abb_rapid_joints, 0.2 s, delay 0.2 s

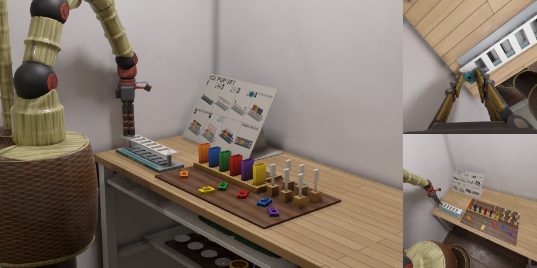R joints -44 25 33 85 -1 37 -114, 456 415 94, 0 -1 -100, -36 -93 0, 34. Torso joints 264. Base. Camera -292 -1901 767, 40 87 -28, 91 -42 0
MoveAbsJ [-44.4,25.4,32.6,85.2,-0.7,36.6,-113.9], vmax, fine, tool0;
g_MoveTo 34.5;
Set_torso [264.4];
Set_base [0.0,0.0,0.0];

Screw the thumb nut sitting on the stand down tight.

MoveAbsJ [-44.3,25.3,32.6,85.3,-0.4,36.4,-156.5], vmax, fine, tool0;
